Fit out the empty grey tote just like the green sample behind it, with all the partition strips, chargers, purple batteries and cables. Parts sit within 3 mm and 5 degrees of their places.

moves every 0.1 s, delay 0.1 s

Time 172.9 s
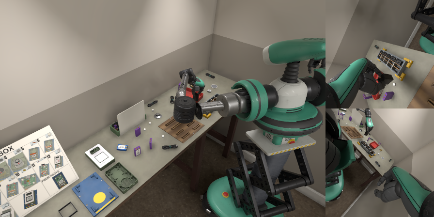C538 R718660536500600502413499550003t515534624i516560625m506543574r490540566l478539560e772674481 L556705546491596525407501464006t516468624i516438625m506455562r490457556l478458551e523656446

L550500527501540499500
L552500528501539499500e511519576
L553500529500536500500e519514576
L552501528500532501500e527510572
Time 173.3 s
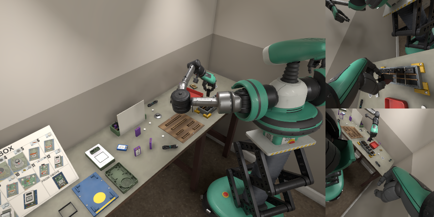C538 R718660536500600502413499550003t515534624i516560625m506543574r490540566l478539560e772674482 L581705559510596525405502530006t516468624i516438625m506455562r490457556l478458551e527667485

L548507525500527500500e530509560
L541513522501522500500
L528520515501515500500
L516524510501510500500
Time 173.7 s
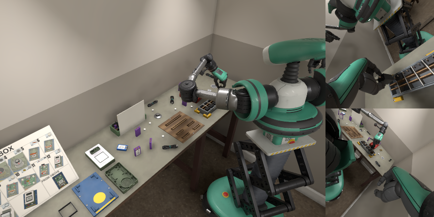C538 R718660536500600502413499550003t515534624i516560625m506543574r490540566l478539560e772674482 L601709569519596519423502564006t516468624i516438625m506455562r490457556l478458551e539671506

L507524505500505500500
L503519502
L501510500
hold
